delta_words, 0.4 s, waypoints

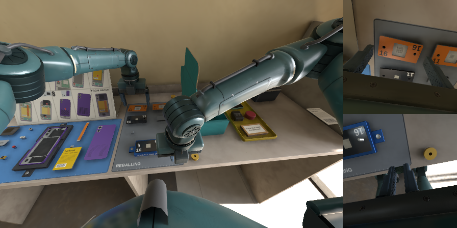R 17 364 200, -2 99 16, 99 0 12, 16. L -167 368 480, -1 100 0, 100 1 2, 99. Base. Head -6 42. Camera 1211, 0 67 74, 100 0 0

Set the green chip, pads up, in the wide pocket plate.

R left 77 up 1 away 26 tipnear 8 tipright 1 close 1 L right 0 B500500500 E500500
